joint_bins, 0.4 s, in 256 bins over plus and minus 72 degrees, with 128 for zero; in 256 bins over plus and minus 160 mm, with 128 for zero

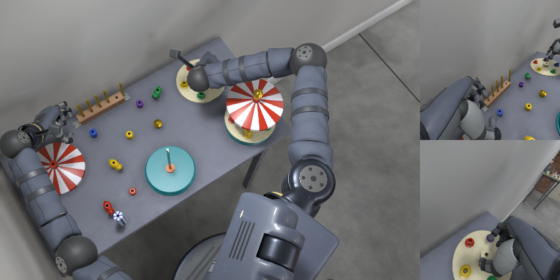R joints 90 59 -117 98 45 -79 147, 565 -437 882, 33 1 -94, 5 -100 0, 26, tips 15 18 124, 15 75 125, 6 44 75, -10 40 66, -21 39 60. L joints 70 3 -38 39 73 -74 -15, 685 -13 988, -31 -33 -89, -73 68 0, 25, tips 16 -19 107, 17 -75 107, 6 -43 74, -10 -40 66, -21 -39 59. Torso joints 708. Base. Camera 104 154 2216, 19 -30 -94, -77 -63 4

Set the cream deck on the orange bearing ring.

120 118 130 116 137 117 150 70 128 128 128 128 128 128 128 128 128 128 128 128 128 128 128 128 128 128 128 128 128 128 66 128 128 128 128 128 128 128 128 128 128 128 128 128 128 128 130 128 128 128
